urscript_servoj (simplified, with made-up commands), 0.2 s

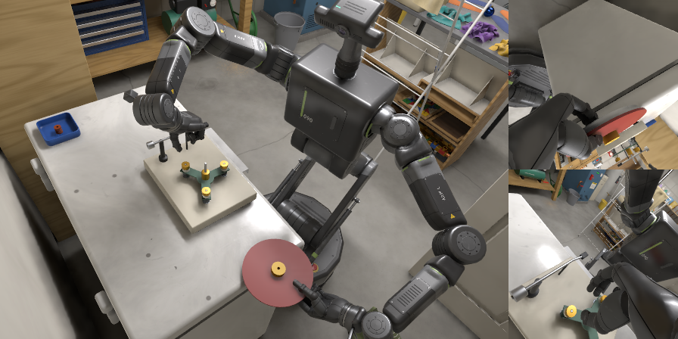R joints 128 24 -125 70 -37 115 30, 465 -204 1027, 0 0 -100, -99 -13 0, 31, tips 15 24 125, 24 69 125, 6 70 126, -10 40 66, -22 39 59. L joints 57 62 -66 76 146 -71 80, 491 254 856, 4 -97 24, -1 24 97, 10, tips 15 -35 124, 23 -59 125, 6 -60 125, -10 -43 56, -22 -41 51. Torso joints 225. Base. Camera 914 362 1756, -54 -38 -75, -67 74 10
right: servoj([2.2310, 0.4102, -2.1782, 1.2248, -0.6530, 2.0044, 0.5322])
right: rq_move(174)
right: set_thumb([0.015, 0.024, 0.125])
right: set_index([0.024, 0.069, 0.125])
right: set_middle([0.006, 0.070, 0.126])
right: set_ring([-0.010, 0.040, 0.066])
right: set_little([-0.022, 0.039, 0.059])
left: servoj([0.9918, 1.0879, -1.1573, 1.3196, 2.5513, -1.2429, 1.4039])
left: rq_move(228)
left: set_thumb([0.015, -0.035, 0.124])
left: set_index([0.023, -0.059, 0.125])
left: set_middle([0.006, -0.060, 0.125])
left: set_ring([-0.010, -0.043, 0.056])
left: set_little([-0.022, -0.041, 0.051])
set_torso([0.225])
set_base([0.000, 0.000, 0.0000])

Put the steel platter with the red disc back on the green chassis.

right: servoj([2.3483, 0.3426, -2.2734, 1.3433, -0.7826, 2.0121, 0.1035])
right: rq_move(173)
right: set_ring([-0.010, 0.041, 0.066])
right: set_little([-0.021, 0.039, 0.059])
left: servoj([0.9891, 1.0869, -1.1538, 1.3207, 2.5606, -1.2435, 1.3998])
left: rq_move(255)
left: set_thumb([0.022, -0.081, 0.096])
left: set_index([0.018, -0.029, 0.108])
left: set_middle([0.004, -0.035, 0.110])
left: set_ring([-0.010, -0.044, 0.056])
left: set_little([-0.021, -0.041, 0.052])
